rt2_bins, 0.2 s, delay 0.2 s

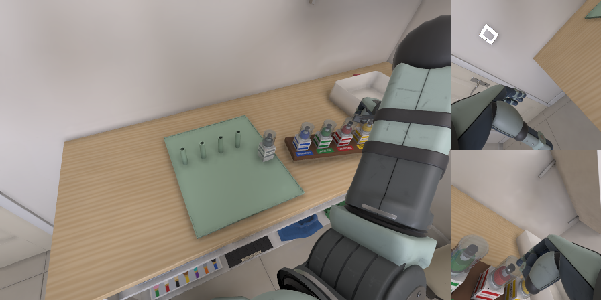R 339 -700 147, 28 -15 -95, 66 -69 30, 0, tips 18 37 67, 15 41 105, 5 37 62, -8 33 56. L 457 325 204, 0 0 -100, -100 0 0, 81, tips 13 10 103, 18 -89 104, 3 -89 105, -11 -90 102. Base. Head -33 48. Camera 119 -44 599, 56 -36 -75, -54 -84 0

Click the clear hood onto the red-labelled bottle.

0 128 128 127 128 128 128 255 128 128 128 128 128 128 128 128 128 128 128 128 128 128 128 128 128 128 0 128 128 128 128 128 128 128 128 128 128 128 128 128 128 128 128 128
